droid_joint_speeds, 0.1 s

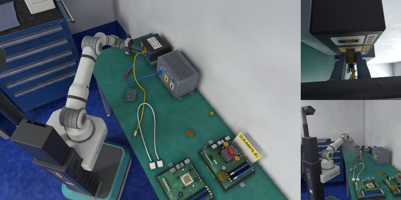R joints -3 62 71 -80 99 -138, 688 -189 72, -18 -98 -2, 2 -2 100, 19. Torso joints 424. Base. Camera -368 -507 1142, 53 12 -84, 25 -97 2

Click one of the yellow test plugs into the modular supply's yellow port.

[0.02, 0.01, -0.03, -0.01, -0.01, -0.02, 1.00, 0.000, 0.000, 0.000, 0.00]
